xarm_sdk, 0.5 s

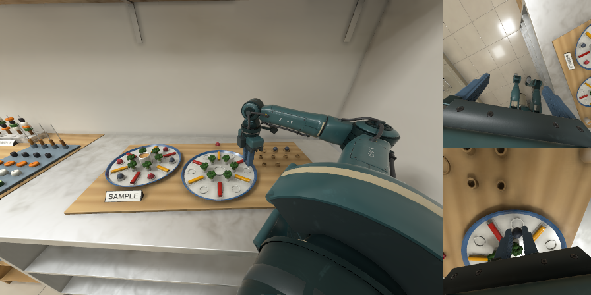R 321 -496 70, -1 0 -100, -87 50 1, 21. L 506 223 369, 0 0 -100, 0 -100 0, 110. Base. Head -49 32. Camera 88 -68 425, 56 -64 -52, -75 -66 0
right.set_servo_cartesian([321.3, -495.6, 70.0, 179.3, -0.5, -119.9])
right.set_gripper_position(161)
left.set_servo_cartesian([506.5, 223.1, 368.6, 180.0, -0.1, 0.0])
left.set_gripper_position(850)
base.move(0.0, 0.0, 0.0)
head.move(-49.0, 31.5)

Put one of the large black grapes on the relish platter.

right.set_servo_cartesian([320.5, -495.8, 37.9, 179.3, -0.4, -119.9])
right.set_gripper_position(146)
base.move(0.0, -0.1, 0.0)
